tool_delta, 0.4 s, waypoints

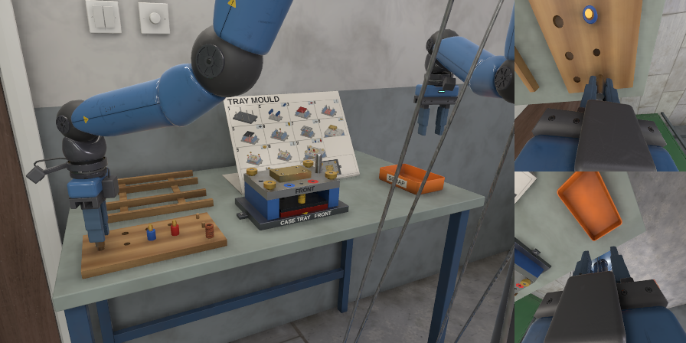R 478 201 959, 0 100 0, 100 0 2, 37. L -319 331 626, 0 100 0, 11 0 -99, 17. Base. Camera 384, 0 31 95, 100 1 0

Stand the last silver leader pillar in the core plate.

R500501500 L542480446501501502491 B500500500
